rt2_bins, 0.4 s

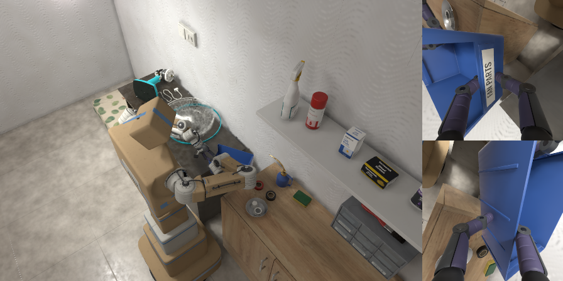R 385 -96 141, 45 25 -86, 74 42 51, 0, tips 0 -6 145, 0 8 146. L 392 42 109, 33 -57 -75, -38 65 -66, 1, tips 0 11 145, 0 -6 146. Camera -274 -991 1714, 35 56 -75, 81 -58 -5

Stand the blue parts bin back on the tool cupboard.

0 128 127 128 128 128 128 255 128 128 128 128 127 128 128 128 140 128 128 128 166 128 151 129 128 102 131
